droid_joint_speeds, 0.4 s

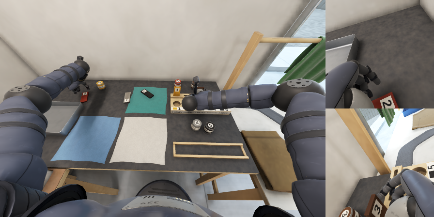R joints 91 24 -119 98 -154 98 21, 655 -181 958, 90 4 -43, 3 -100 -3, 23, tips 16 19 124, 16 68 126, 6 45 63, -10 43 56, -22 42 51. L joints 83 43 -96 38 55 -79 121, 651 606 909, 27 11 -96, 39 -92 0, 41, tips 16 -8 125, 15 -85 125, 6 -43 74, -10 -40 66, -21 -39 60. Torso joints 684. Base. Head 5 50. Camera 127 7 1391, 64 6 -77, 9 -100 0

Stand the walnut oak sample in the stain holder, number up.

[0.03, -0.02, -0.04, 0.00, 0.03, -0.02, 0.03, 0.76, -0.005, -0.052, 0.010, -0.006, 0.052, 0.014, 0.000, 0.000, 0.000, 0.000, 0.000, 0.000, 0.000, 0.000, 0.000, -0.01, 0.00, 0.00, -0.01, 0.00, 0.00, 0.00, 0.58, 0.000, 0.000, 0.000, 0.000, 0.000, 0.000, 0.000, 0.000, 0.000, 0.000, 0.000, 0.000, 0.000, 0.000, 0.000, 0.002, 0.000, 0.000, 0.000, 0.00, 0.00]
